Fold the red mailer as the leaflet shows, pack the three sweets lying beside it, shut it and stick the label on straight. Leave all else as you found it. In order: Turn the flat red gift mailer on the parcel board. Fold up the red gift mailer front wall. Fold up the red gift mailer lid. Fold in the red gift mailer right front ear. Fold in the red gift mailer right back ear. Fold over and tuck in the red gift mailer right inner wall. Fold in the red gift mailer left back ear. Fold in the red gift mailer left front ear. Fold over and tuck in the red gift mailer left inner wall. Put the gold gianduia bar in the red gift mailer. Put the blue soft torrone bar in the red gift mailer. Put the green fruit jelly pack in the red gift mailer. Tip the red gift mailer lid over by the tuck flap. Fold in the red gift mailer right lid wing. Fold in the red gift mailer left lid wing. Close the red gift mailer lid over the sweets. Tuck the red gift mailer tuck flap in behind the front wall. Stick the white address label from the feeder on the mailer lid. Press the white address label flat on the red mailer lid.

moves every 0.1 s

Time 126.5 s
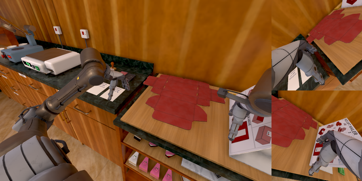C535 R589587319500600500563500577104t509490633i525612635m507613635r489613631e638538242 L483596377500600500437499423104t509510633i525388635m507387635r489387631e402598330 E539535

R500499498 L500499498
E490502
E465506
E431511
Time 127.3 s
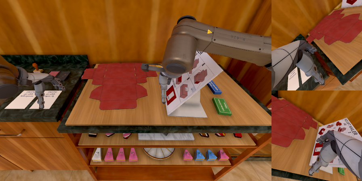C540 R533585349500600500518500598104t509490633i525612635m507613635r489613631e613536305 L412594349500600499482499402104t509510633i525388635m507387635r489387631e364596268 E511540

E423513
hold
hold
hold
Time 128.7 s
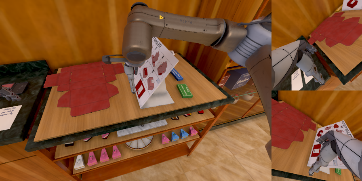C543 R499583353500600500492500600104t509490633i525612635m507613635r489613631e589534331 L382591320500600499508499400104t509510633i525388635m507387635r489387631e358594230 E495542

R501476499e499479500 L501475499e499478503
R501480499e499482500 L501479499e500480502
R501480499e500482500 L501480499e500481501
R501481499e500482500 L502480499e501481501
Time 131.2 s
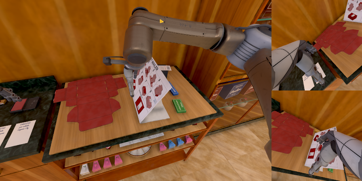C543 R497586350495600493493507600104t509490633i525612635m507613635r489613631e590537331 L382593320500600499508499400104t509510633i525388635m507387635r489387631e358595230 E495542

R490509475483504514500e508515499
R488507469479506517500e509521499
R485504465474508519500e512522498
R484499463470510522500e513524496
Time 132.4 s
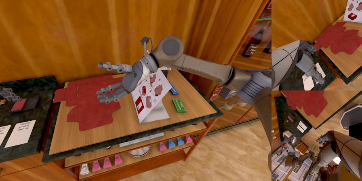C543 R478556326409473467475596490104t509490633i525612635m507613635r489613631e610569321 L382593320500600499508499400104t509510633i525388635m507387635r489387631e358595230 E495542

R520468556430528519500e517532480
R526481566426528518500e518529479
R536493572424529517500e519524478
R550503575425530518500e523520475
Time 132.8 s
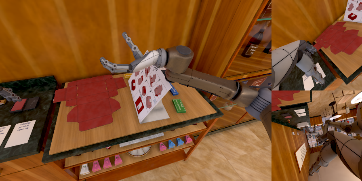C543 R486547352419456538443548433104t509490633i525612635m507613635r489613631e618579313 L382593320500600499508499400104t509510633i525388635m507387635r489387631e358595230 E495542

R567507572430532520500
R585511564437534521500
R599513551444535523500
R606515536449536523500e532505461
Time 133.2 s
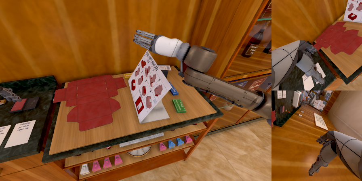C543 R524553387463515592413458472104t509490633i525612635m506613635r489613631e631581299 L382593320500600499508499400104t509510633i525388635m507387635r489387631e358595230 E495542

R606517520454535522500e531500460
R599520505459533521500e527497462
R590520492463532520500e524496463
R578519481466530517500e521491467
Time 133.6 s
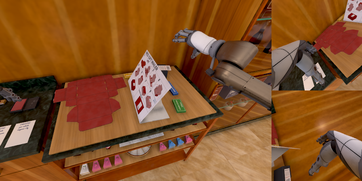C542 R567564390492564576435438545104t509490633i525612635m506613635r489613631e644579282 L382592321500600499508499400104t509510633i525388635m507387635r489387631e358595230 E495542

R567517474469528515500e518487471
R556515470473526513500e515486474
R546512468477523510500e513484477
R538509468479520507500e511485481
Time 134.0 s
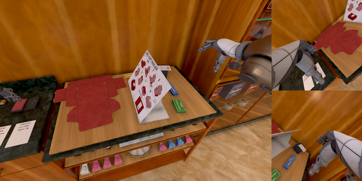C542 R592572378499589546471455585104t509490633i525612635m506613635r489613631e651574270 L382593321500600499508499400104t509510633i525388635m507387635r489387631e358595230 E495542

R531506469482518506500e508486485
R524504473486515504500e506487488
R518502477489512502500e505488491
R513501482491509502500
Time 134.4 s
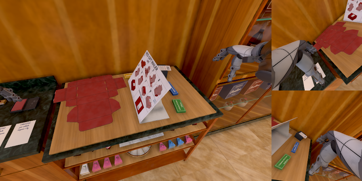C542 R602575367499596528492472596104t509490633i525612635m506613635r489613631e654569263 L382593321500600499508499400104t509510633i525388635m507387635r489387631e358595230 E495542

R508500488494506501500
R504499493497503500500
R501500497
hold
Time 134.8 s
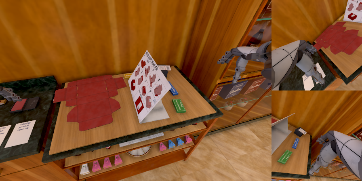C542 R605575362500598521500479598104t509490633i525612635m506613635r489613631e655567262 L382592321500600499508499400104t509510633i525388635m507387635r489387631e358595230 E495542

R500499499
hold
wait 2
R500498497
hold
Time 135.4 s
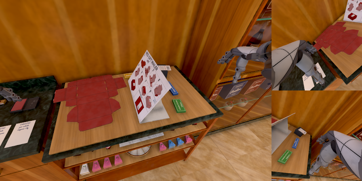C542 R604575362500598521500479598104t509490633i525612635m506613635r489613631e655567262 L382592321500600499508499400104t509510633i525388635m507387635r489387631e358595230 E495542

hold
hold
B501501497
B505506485
B510513468
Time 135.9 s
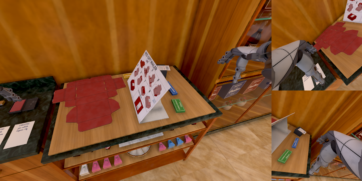C542 R604575362500598521500479598104t509490633i525612635m506613635r489613631e655567261 L382592321500600499508499400104t509510633i525388635m507387635r489387631e357595233 E495542

B515520452
B519525441
B522527436
B522526435
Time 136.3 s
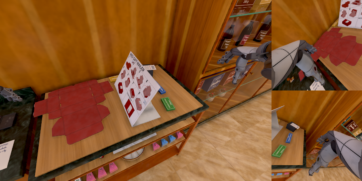C542 R605575362500598521500479598104t509490633i525612635m506613635r489613631e655567262 L382593321500600499509499400104t509510633i525388635m507387635r489387631e358595231 E495542

B520524440
B516520449
B511515464
B506507482
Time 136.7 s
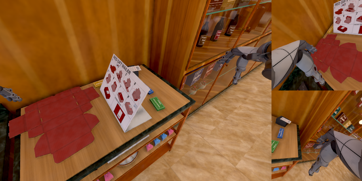C543 R605575362500598521500479598104t509490633i525612635m506613635r489613631e656567261 L382593320500600499508499400104t509510633i525388635m507387635r489387631e358595230 E495542

hold
hold
hold
hold
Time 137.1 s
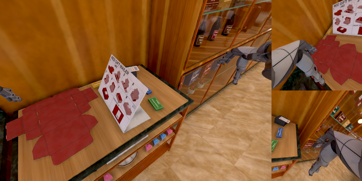C542 R604575362500598521500479598104t509490633i525612635m506613635r489613631e655567262 L382592321500600499508499400104t509510633i525388635m507387635r489387631e357595231 E495542

hold
hold
hold
hold
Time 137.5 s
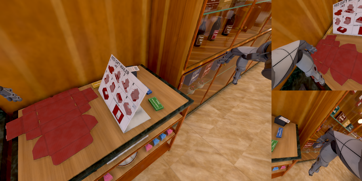C542 R605575362500598521500479598104t509490633i525612635m506613635r489613631e655567262 L382593321500600499508499400104t509510633i525388635m507387635r489387631e358595230 E495542

hold
hold
E512501
E538502
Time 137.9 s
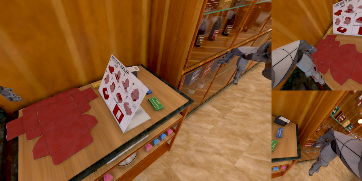C543 R606575361500598521501479598104t509490633i525612635m506613635r489613631e655567260 L383592322500600499508499400104t509510633i525388635m507387635r489387631e358595232 E496542

E571505
E600507
E614508
E609508
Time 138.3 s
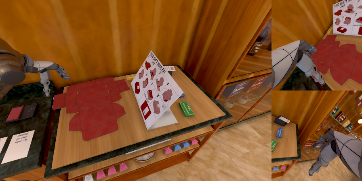C544 R647575317507598519535479591104t509490633i525612635m506613635r489613631e658566205 L424592359500600499472499404104t509510633i525388635m507387635r489387631e369595283 E516544

E585506
E551504
hold
hold
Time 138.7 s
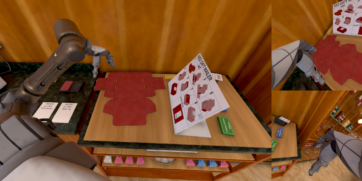C545 R667574273513598516560479577104t509490633i525612635m506613635r489613631e645566162 L466591376500600500446499416104t509510633i525388635m507387635r489387631e391594320 E533545

hold
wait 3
Lt500499500i500499500
Lt503481504i501490496m500494500r500499500
Lt508450504i502479490m500481497r499489497
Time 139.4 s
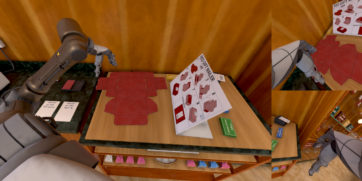C545 R667574271513598516561479577104t509490633i525612635m506613635r489613631e645565161 L467591377500600500445499417104t509508633i525387635m507387635r489387631e392594321 E533545

Lt514417489i503465477m499465488r496477490
Lt518409466i503468475m498459479r494470484
Lt513438467i502482484m498474484r494475484
Li501493493m499488490r496482485
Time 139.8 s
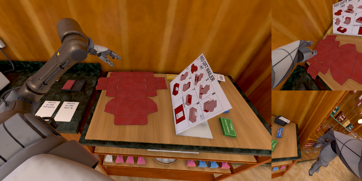C545 R667574271513598516561479577104t509490633i525612635m506613635r489613631e645565161 L467591377500600500445499417045t528406612i528349609m505341617r483354616e392594321 E533545

Lt503490490i500498497m500494493r499495495
Lt500500498i495512511m500509507r500504503
Lt498515499i490547529m499556523r502535519
Lt495535494i491581528m500601501r505586508
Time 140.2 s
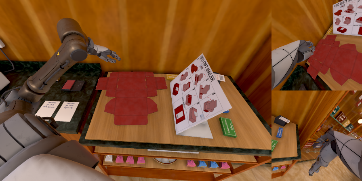C545 R667574271513598516561479577104t509490633i525612635m506613635r489613631e645565161 L467591376500600500445499417023t529400603i523365623m504358627r482360619e392594321 E533545

Lt493549485i496581512m502593461r507595469
Lt495537483i500553499m503552447r505563444
Lt499516487r503520457
Lt499506495i500508498
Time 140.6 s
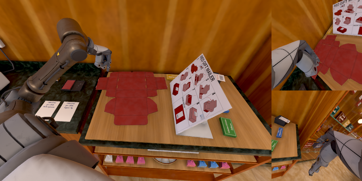C545 R667574271513598516561479577104t509490633i525612635m506613635r489613631e645565161 L467591376500600500445499417000t523449589i518444636m506453584r489456577e392594321 E533545

Lt500503498i500504499m500500497r500500495
L501503505501500499500
L507514523504498498500
L512525540506497496500
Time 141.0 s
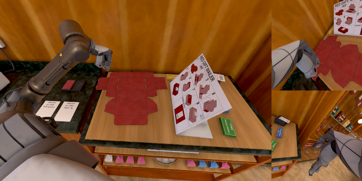C545 R667574271513598516561479577104t509490633i525612635m506613635r489613631e645566161 L468594381501600502446502416000t523452587i519448635m506453581r489456572e393596321 E533545

L515530547507497495500
L516531548509497495500
L515531547509497495500
L515531546509497495500
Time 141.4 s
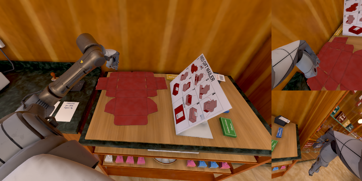C545 R667574271513598516561479577104t509490633i525612635m506613635r489613631e644565161 L475607402508599512450514415000t523452587i519448635m506453581r489456572e402605323 E533545

L515530546509496496500
L516531547509496496500
L516531547510497495500
L516531547510497495500
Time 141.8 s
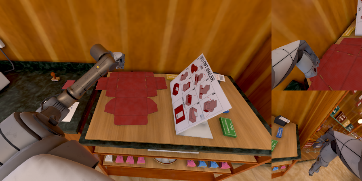C545 R667574271513598516561479577104t509490633i525612635m506613635r489613631e644565161 L481619421512597522455525414000t523452587i519448635m506453581r489456572e415613326 E533545

L515530547510496496500
L516530547509496496500
L516531547509497496500
L516531548509497496500
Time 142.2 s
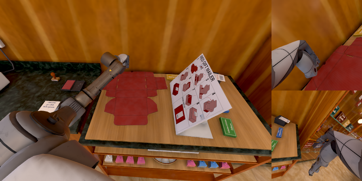C545 R667574271513598516561479577104t509490633i525612635m506613635r489613631e644565161 L489634444517592535461539416000t523452587i519448635m506453581r489456572e430617330 E533545

L516531547508497497500
L514526541506497498500
L508514523504498499500
hold
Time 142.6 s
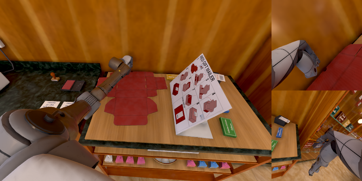C545 R667574271513598516561479577104t509490633i525612635m506613635r489613631e644565160 L495645461519589542465546418000t523452587i519448635m506453581r489456572e446614337 E533545

hold
hold
hold
L500508505
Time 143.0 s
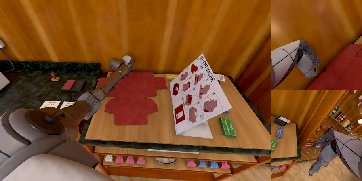C545 R667574271513598516561479577104t509490633i525612635m506613635r489613631e644565161 L495644461519588543465547419000t523452587i519448635m506453581r489456572e447615337 E533545

L499517509
L499520509499500501500
L498518509
L498518509
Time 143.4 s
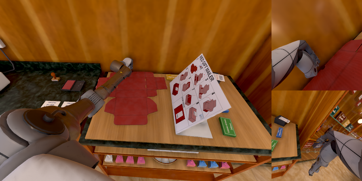C545 R667574271513598517561479577104t509490633i525612635m506613635r489613631e644566162 L495651465518588544465547419000t523452587i519448635m506455578r489457571e451613340 E533545

L498518508m501498502
L499518508
L499517507
Lm500497504
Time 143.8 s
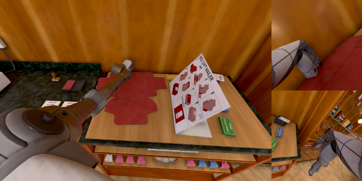C545 R667574272513598517561479577104t509490633i525612635m506613635r489613631e644566164 L494655467517587546465549420000t523452587i519448635m507456576r489457570e454613342 E533545

L499509506m500496505r501499502
hold
Lm500495506
L500505506r500498503
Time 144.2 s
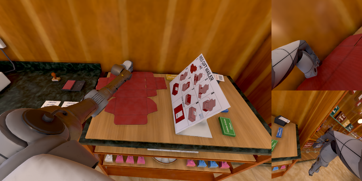C545 R667574272513598517561479577104t509490633i525612635m506613635r489613631e644566164 L494656467517587547465550420000t523452587i519448635m507456576r490457570e454613341 E533545

L500502504494496499500m499494507
L501499501495492499500
L501496500497489499500m500494507
L501494500498487499500m500494507
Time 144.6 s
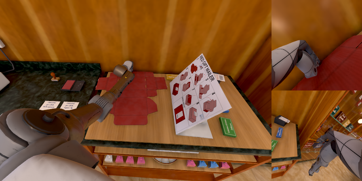C545 R667574271513598516561479577104t509490633i525612635m506613635r489613631e644565161 L495656464512587547477549416000t523452587i519448635m507454579r490456573e460618335 E533545

L500494501498486499500m500493507r500501499
L499495503499485500500r500501498
L499496504499484500500
L500498504499484500500
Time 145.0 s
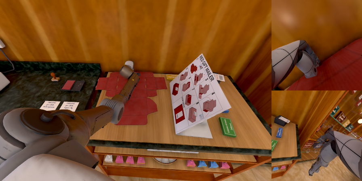C545 R667574271513598516561479577104t509490633i525612635m506613635r489613631e644565162 L495655464502587549496549413000t523452587i519448635m507452582r490457571e474619333 E533545

L499499504499484500500
L499500504499485500500
L498501505499488500500
L497503505500492499500m499498501
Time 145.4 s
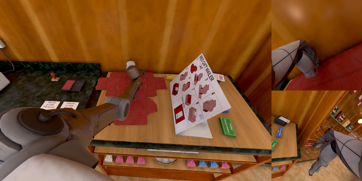C545 R667574271513598516561479577104t509490633i525612635m506613635r489613631e644565162 L495655465492587549513550414000t523452587i519448635m507450583r490457571e481615334 E533545

L496505505
L496507505498499499500
L496506504m500499501
L497504504
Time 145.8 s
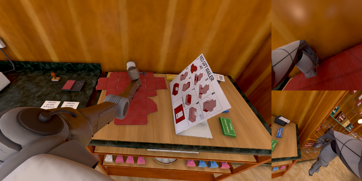C545 R667574271513598516561479577104t509490633i525612635m506613635r489613631e644565162 L495657465492586550515551415000t523452587i519448635m506451582r490457571e481614336 E533545

hold
hold
L497502502498500500500m500499501
L497502502499500500500
L497502501500501500500m500500501
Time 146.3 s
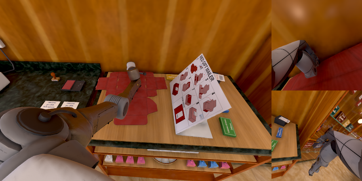C545 R667574271513598516561479577104t509490633i525612635m506613635r489613631e644565161 L495657465491586550515551415000t523452587i519448635m507451582r490457571e480614335 E533545

L497501500501501500500m500500501
hold
Lm500501500
Lm500501499
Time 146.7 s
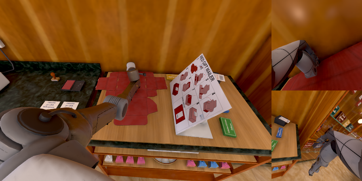C545 R667574271513598516561479577104t509490633i525612635m506613635r489613631e644565161 L495658464491585551514552416000t523452587i519448635m507452582r490457571e479615334 E533545

hold
L498499499m500501499
Lm499500499
L497499496m500500499
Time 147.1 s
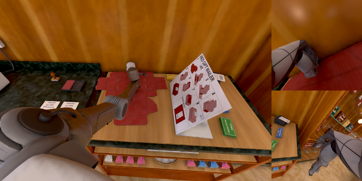C545 R667574271513598516561479577104t509490633i525612635m506613635r489613631e644565161 L495658464491586551514552416000t523452587i519448635m506453581r490457571e479615334 E533545

L495498492498501500500
L493497489497502500500
L493497488498503499500
L492498488498503499500
